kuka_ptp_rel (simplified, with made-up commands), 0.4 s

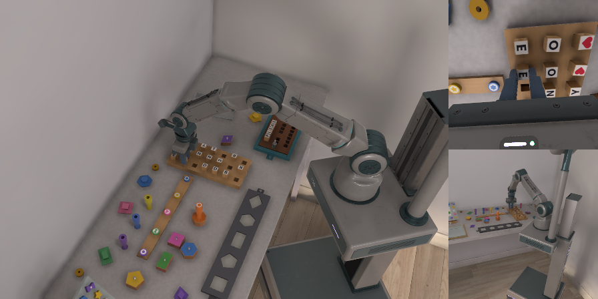R joints 19 55 -18 84 21 44 -10, 570 -304 45, 0 -1 -100, -57 -82 1, 18. Torso joints 575. Base. Camera 772 822 1413, -19 -63 -75, -97 24 5

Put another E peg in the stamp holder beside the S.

PTP_REL {A1 1.10, A2 -5.75, A3 0.68, A4 2.05, A5 -3.32, A6 3.04, A7 -6.29}
GRIP(0.0)
